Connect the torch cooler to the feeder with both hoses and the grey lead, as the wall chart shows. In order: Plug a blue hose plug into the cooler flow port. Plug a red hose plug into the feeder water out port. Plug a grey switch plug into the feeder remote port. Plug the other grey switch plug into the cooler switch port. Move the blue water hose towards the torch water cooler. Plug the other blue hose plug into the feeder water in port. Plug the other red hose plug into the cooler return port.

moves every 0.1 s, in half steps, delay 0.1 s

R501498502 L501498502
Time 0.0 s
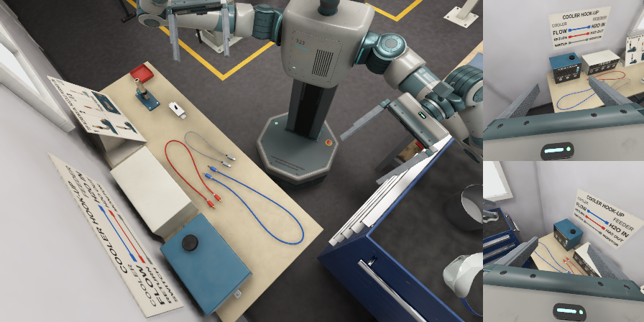C564 R465626388502554416400505501128e409645477 L564651320423550460451493587128e673680344

R501494502 L501494502
R501486502e499488498 L501486502e497488499
R502472504e499474498 L502472504e497474499
R502456504e500460500 L500456504e500458500
R500444504e502452495 L500442504e494450496
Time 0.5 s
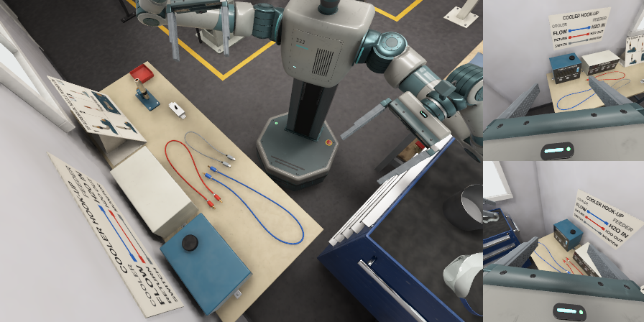C564 R465624388502554416400505501128e409643477 L564649320423550461451493587128e673678343

R500438504e502446495 L501436502e493446495
R501436502e502444495 L501436502e493444495
R501444502e501448497 L501446502e496450497
R501448502e501452497 L502448504e497452499
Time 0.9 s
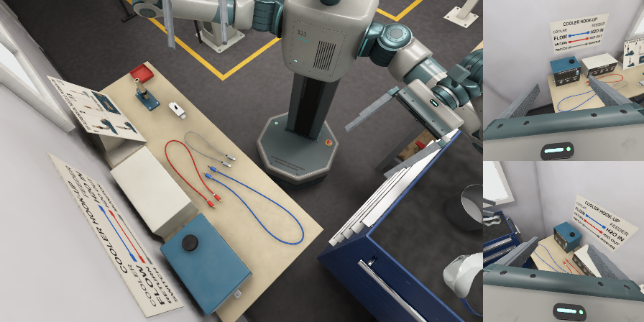C564 R465614388502554416400505501128e409633477 L565639320423550460451493587128e672669343

R502452504e499454498 L502450504e497454499
R502450504e499452498 L500448504e497452499
R502448504e499450498 L499448503e497450499
R502446504e499450498 L499448503e500450500
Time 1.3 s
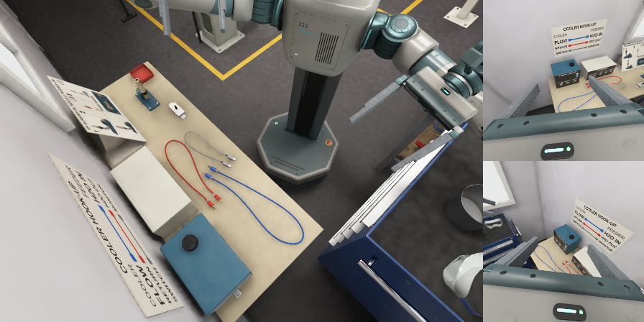C564 R465606388502554416400505501128e409625477 L565631320423550461451493587128e672660343

R501446502e499450498 L501446502e497450499
R501446502e499450498 L502444504e497448499
R501446502e499450498 L502446504e497450499
R500446504e499450498 L501448502e500450500
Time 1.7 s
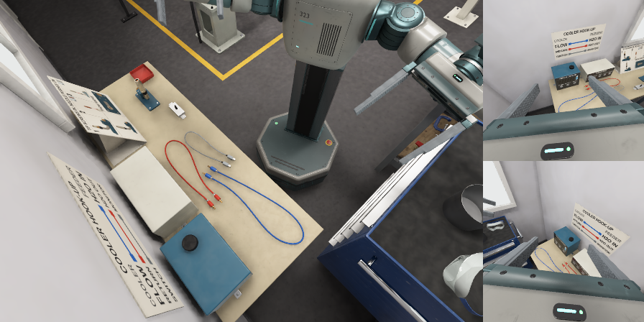C564 R465596388502554416400505501128e409616477 L564622320423550461451493587128e672651343

R500448504e498452501 L501450502e500452500
R502456504e496456502 L501456502e504456503
R502470504e496468502 L500468504e504466503
hold
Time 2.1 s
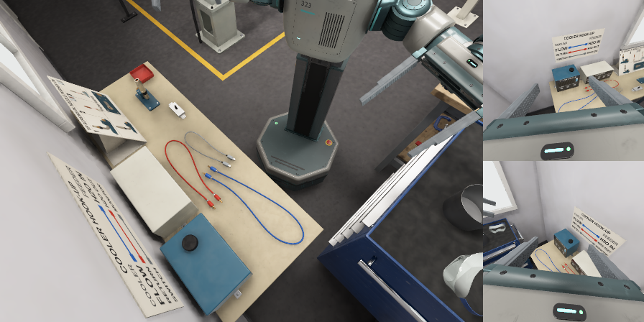C564 R465588388502554416400505501128e409607477 L564613320423550461451493587128e673642343

hold
hold
hold
R501496502 B505502500
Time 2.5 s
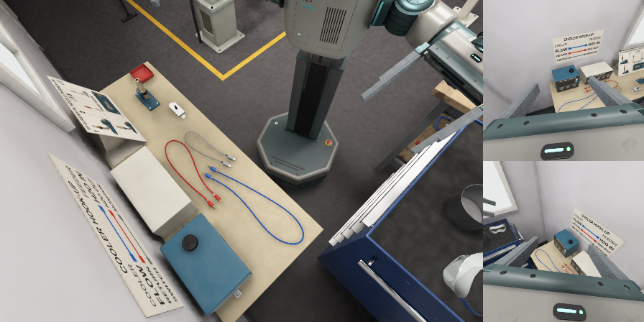C564 R465586388502554416400505501128e409605477 L564612320423550461451493587128e673640344

B515505500
B527509500
B538512500
B545515499
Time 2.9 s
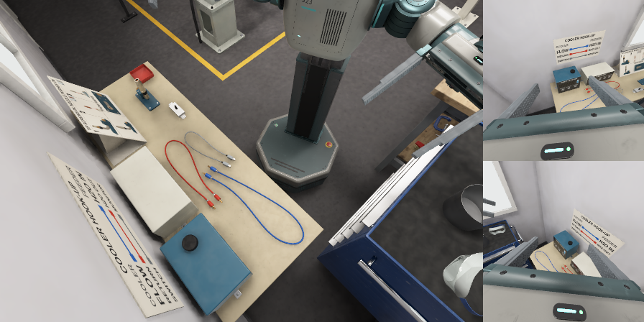C564 R464585384502553415400505501128e408605471 L564611316423550460451494587128e672640337

B546515499
B541514500
B532511500
B521507500
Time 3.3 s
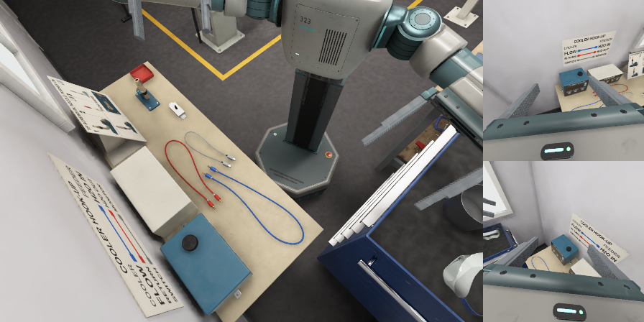C564 R461587360502554416400505501128e405605451 L560612292423551461451492587128e669640317

hold
hold
hold
L498498501
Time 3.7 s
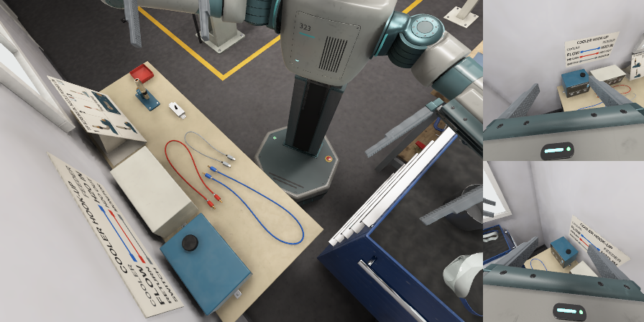C564 R461586357502554416400504501128e404604446 L560611289423550461451493587128e669640312

hold
hold
hold
hold
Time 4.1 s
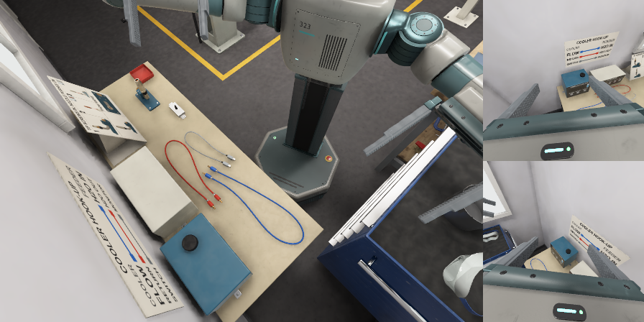C564 R460586356502554416400505501128e404605446 L559612289423550461451493587128e668640312

hold
hold
hold
hold
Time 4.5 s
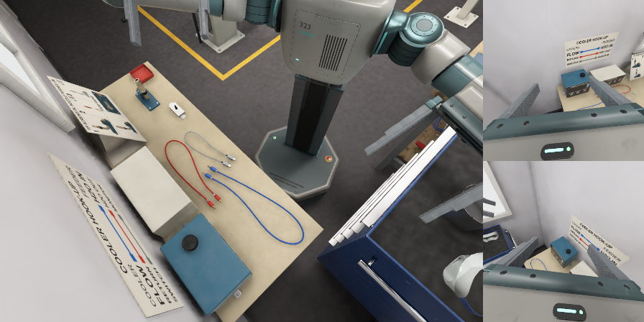C564 R460586357502554416400505501128e404605446 L560611289423550461451493587128e668640312

L497504504500500500460
L481524516498506496460
L458548529499512494460
L435574540497518490460
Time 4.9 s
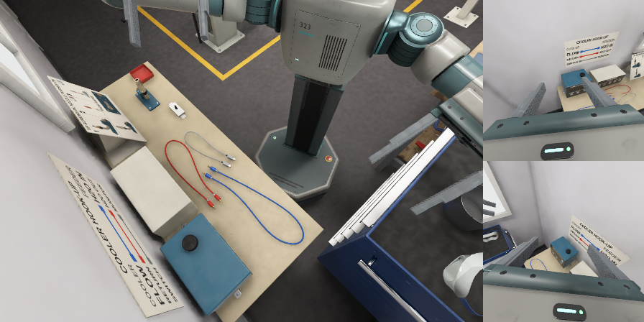C564 R460586357502554416400505501128e404605446 L559613289423550461452493587088e668640312

L422588546499520489460
L417596549498522487481
L418596551498522487500
L419598552498524487500
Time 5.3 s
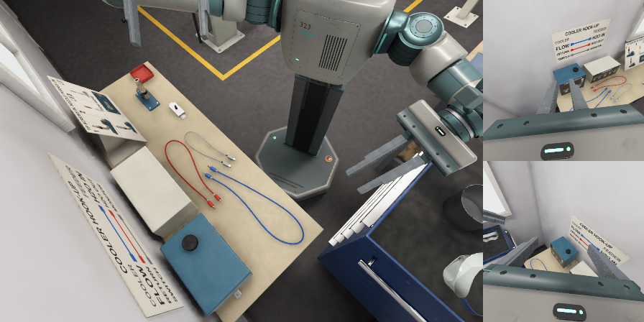C564 R460586357502554416400505501128e404605446 L547627296422555469461497592029e661646309

L421596552498524487500
L421598552498524487500
R502498504 L421596552498522487500
L421598552499522489500
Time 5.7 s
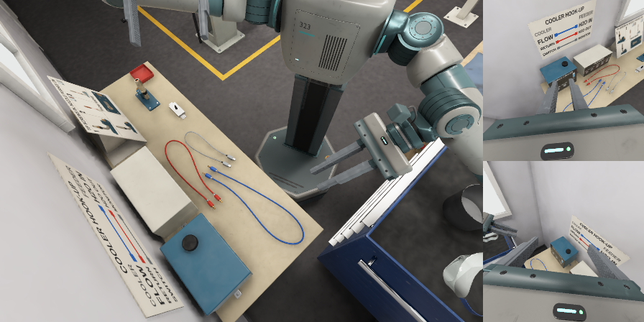C564 R460586357502554416400505501128e404605446 L532644305423561479474501597029e650655305

L420598550499522489500
L420598550498522487500
L421596549498522487500
L422596551498522487500
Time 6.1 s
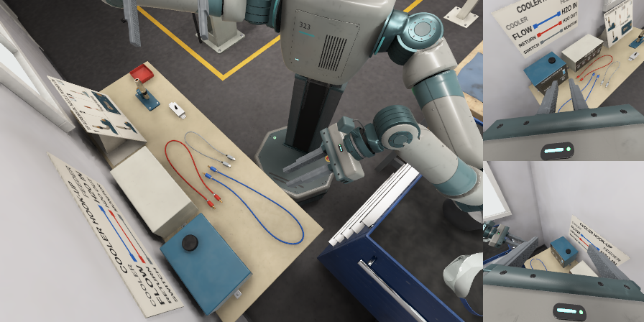C564 R460586357502554416400505501128e404605446 L518661313426566489488503599029e636664303

L422598551497522488500
L422598551497522490500
L424598550499522489500
L423596548498522487500
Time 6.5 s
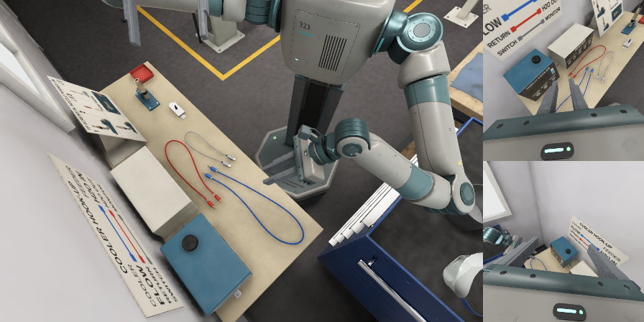C564 R460586357502554416400505501128e404605446 L504678322430571497501505600029e623673304

L423598548498522487500
L423598548498522487500
L425598547497522488500
L426598549497522490500
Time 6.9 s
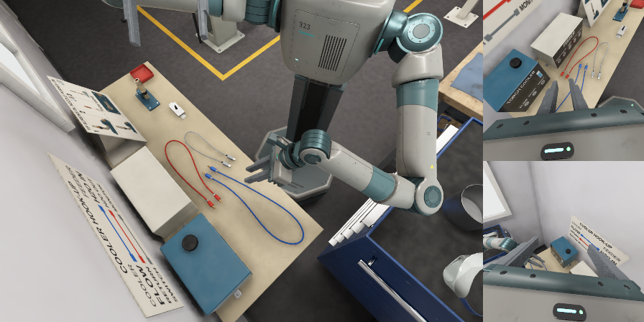C564 R460586357502554416400505501128e404605446 L491696330436576506515505599029e609680307

L426598549497522490500
L427596546498522487500
L427596546498522487500
L427598546498522487500
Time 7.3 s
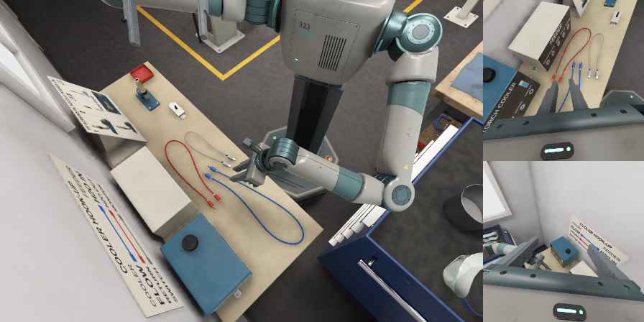C564 R460586357502554416400505501128e404605446 L477713338443581513528504596029e595686312

L428598548497522490500
L427598546497522490500
L429598545497522490500
L432596544497520490500
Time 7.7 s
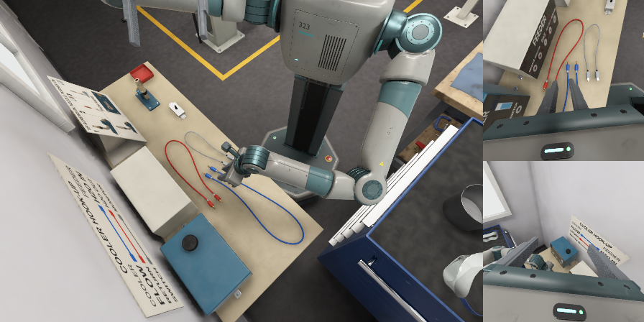C564 R460586357502554416400505501128e404604446 L464730347451585520542503591029e580690318

L438590541497520490500
L449576533498516492500
L465556524499512494500
L482534513498506496500
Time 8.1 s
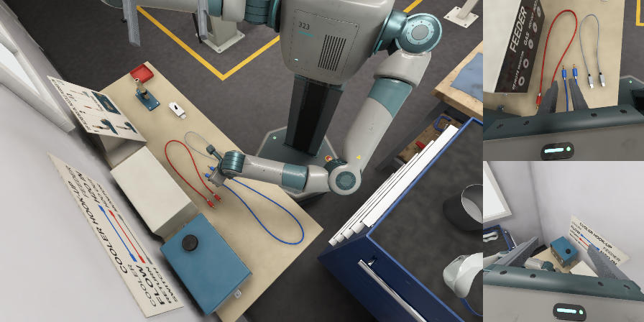C564 R460586357502554416400505501128e404604446 L453746354459588525553500585029e565692327

hold
hold
hold
hold
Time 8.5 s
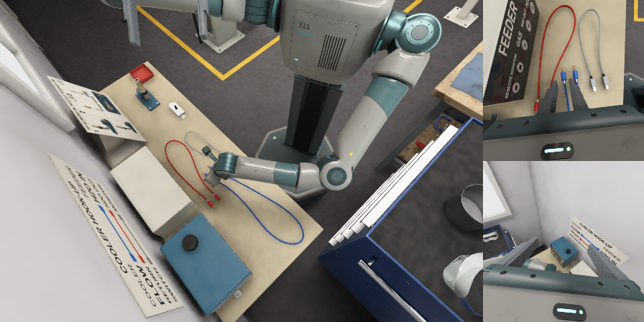C564 R460586357502554416400505501128e404604446 L450751356462589525555500584029e561692330

hold
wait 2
L504496500
hold
hold
